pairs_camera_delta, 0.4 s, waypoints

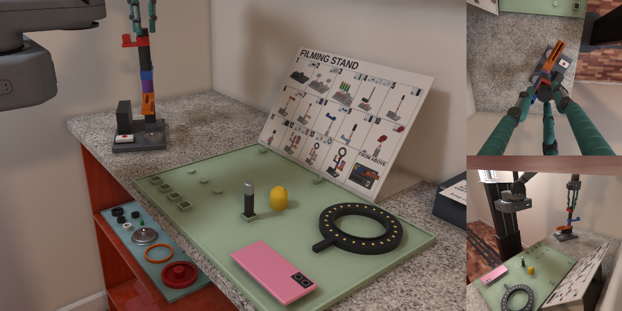R -251 -351 1172, 0 90 43, -15 43 -89, 40. Camera 1386, -1 -90 -43

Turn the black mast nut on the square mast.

position x=+0 y=+0 z=+0 rotation rx=-0.2 ry=-14.4 rz=-7.3 grip=-14
